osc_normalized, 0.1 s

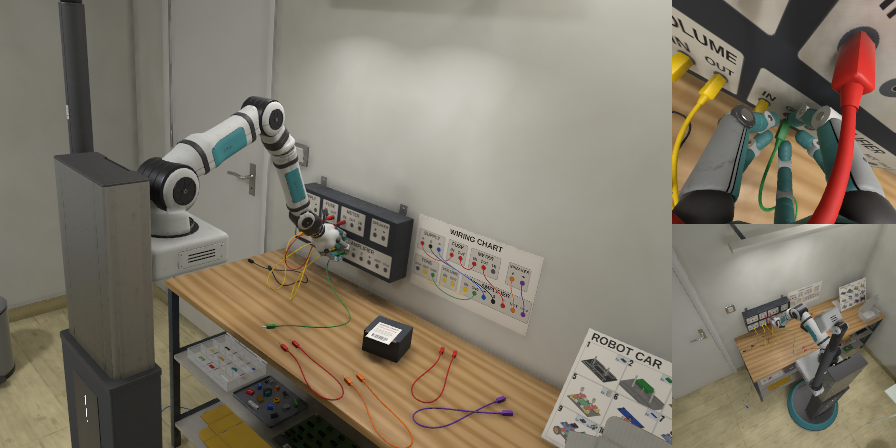R 786 100 932, 76 -3 -65, -25 -94 -24, 29, tips 0 -22 146, 21 -7 146, 13 19 147, -12 19 147, -21 -8 146. Base. Camera -544 -1134 1688, 68 65 -34, 71 -70 9

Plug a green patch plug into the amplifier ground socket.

[0.000, 0.000, 0.000, 0.000, 0.000, 0.000, 0.64, 0.000, 0.000, 0.000, 0.000, 0.000, 0.000, 0.000, 0.000, 0.000, 0.000, 0.000, 0.000, 0.000, 0.000, 0.000, 0.000, 0.000, 0.000]
